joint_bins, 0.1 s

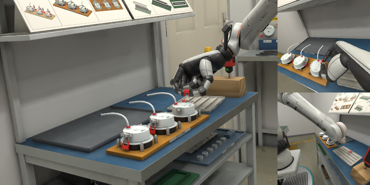R joints 25 6 117 41 77 -79, 555 30 76, -16 67 -73, 97 24 0, 2, tips 25 48 155, 26 81 157, 9 63 93, -14 60 83, -31 58 75. Torso joints 288. Base. Camera -223 966 372, 72 -66 -22, -69 -72 -9

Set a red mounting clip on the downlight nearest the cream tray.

128 128 128 128 128 128 1 128 128 128 128 128 128 128 128 128 128 128 128 128 128 128 128 128 128 128
